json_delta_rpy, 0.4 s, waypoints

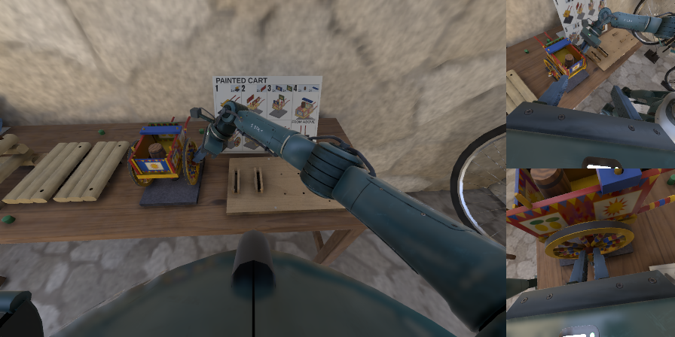R 557 185 105, -2 66 -75, 100 4 0, 12. L 321 383 374, 49 -59 -64, -77 -64 0, 80. Base. Head 0 48. Camera 105 -1 545, 67 0 -74, 0 -100 0

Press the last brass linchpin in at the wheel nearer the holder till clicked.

{"right": {"position": {"x": 0.0, "y": -0.8, "z": -10.1}, "rotation": {"roll": -1.1, "pitch": 0.3, "yaw": -0.2}, "grip": 0.00}, "left": {"position": {"x": 2.6, "y": 1.2, "z": -1.5}, "rotation": {"roll": -0.1, "pitch": 0.2, "yaw": 0.0}}, "base": {"forward": 0.0, "left": 0.1, "turn_left": 0.0}}
